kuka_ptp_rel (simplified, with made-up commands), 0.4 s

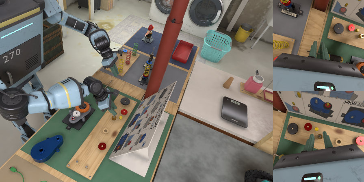R joints 89 8 -89 71 -125 60 43, 610 42 94, 48 24 -84, 45 -89 1, 30. L joints 49 49 -39 120 -141 90 50, 491 285 116, 51 2 -86, 6 -100 1, 12. Torso joints 498. Base. Camera 841 -521 884, -17 68 -71, 91 39 16

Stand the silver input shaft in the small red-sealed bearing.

R: PTP_REL {A1 -2.69, A2 -0.99, A3 -0.68, A4 -3.02, A5 -1.30, A6 -3.13, A7 -0.53}
